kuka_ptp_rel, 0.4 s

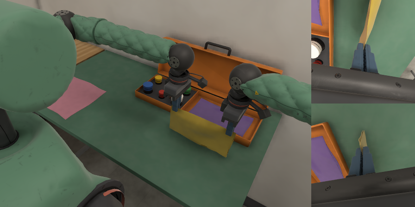R joints 110 55 -108 128 -82 82 -19, 601 -214 135, 0 0 -100, -100 0 0, 2. L joints 95 32 -90 121 94 -90 -2, 602 -4 136, 0 0 -100, -100 1 0, 2. Torso joints 539. Camera -16 -333 714, 64 44 -63, 57 -82 1

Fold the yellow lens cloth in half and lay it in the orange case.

R: PTP_REL {A1 -0.83, A2 -1.20, A3 -1.05, A4 -5.71, A5 -0.41, A6 -0.81, A7 -4.60}
R: GRIP(0.9)
L: PTP_REL {A1 -0.80, A2 -1.94, A3 -0.50, A4 -6.03, A5 -1.01, A6 0.47, A7 -3.62}
L: GRIP(0.0)
